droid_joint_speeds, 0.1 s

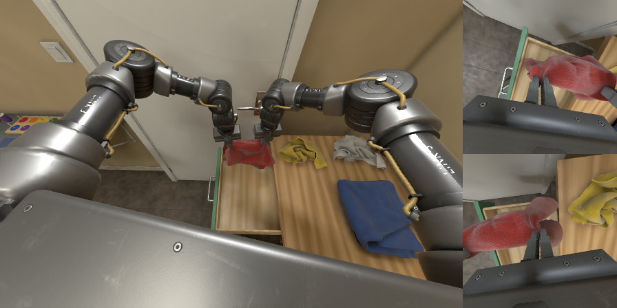R joints 90 -1 -116 69 -63 1 145, 605 -42 951, 16 -1 -99, 29 -96 5, 5. L joints 92 15 -115 94 -60 -9 4, 556 116 952, 18 -5 -98, 28 -95 10, 7. Torso joints 850. Base. Head 12 56. Camera 120 14 1533, 55 12 -83, 21 -98 0

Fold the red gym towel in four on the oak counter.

[-0.18, -0.05, -0.09, -0.18, 0.16, -0.18, 0.06, 1.00, -0.17, -0.06, -0.12, -0.27, 0.23, -0.13, -0.37, 0.94, -0.005, 0.000, 0.000, 0.00, 0.00, 0.00]
